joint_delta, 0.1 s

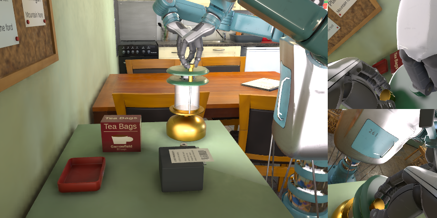R joints 108 16 -85 60 131 -106 -92, 488 -82 287, 0 -1 -100, -83 56 -1, 18, tips 15 32 124, 24 64 125, 6 65 125. L joints 131 6 -101 103 93 -102 131, 447 27 285, 0 0 -100, -76 -65 0, 18, tips 16 -31 124, 24 -64 126, 6 -64 125. Torso joints 276. Base. Camera 312 959 441, 23 -92 -32, -97 -24 0

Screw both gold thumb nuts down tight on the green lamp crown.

R507573490599507625658484t501514495i499492498m500493498 L498560513576432571366485t501488496i499508498m500507497 B500500500
